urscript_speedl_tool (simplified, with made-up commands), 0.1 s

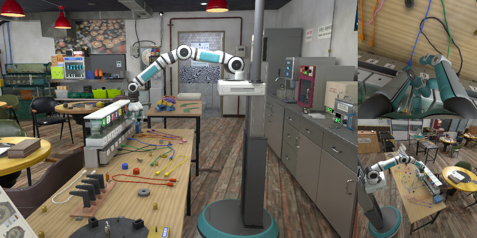R -291 419 1883, 7 99 11, -70 13 -70, 39, tips 0 28 100, 19 -6 147, 16 22 108, -16 22 108, -19 -7 146. Base. Camera 1418, 0 21 98, 100 1 0

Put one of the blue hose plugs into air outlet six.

speedl(in_tool([0.028, -0.006, -0.002, -0.11, 0.16, 0.69]), a=5)
rq_move(192)
set_thumb([0.000, 0.000, 0.000])
set_index([0.000, 0.000, 0.000])
set_middle([0.000, 0.000, 0.000])
set_ring([0.000, 0.000, 0.000])
set_little([0.000, 0.000, 0.000])
set_base([0.000, 0.000, 0.00])
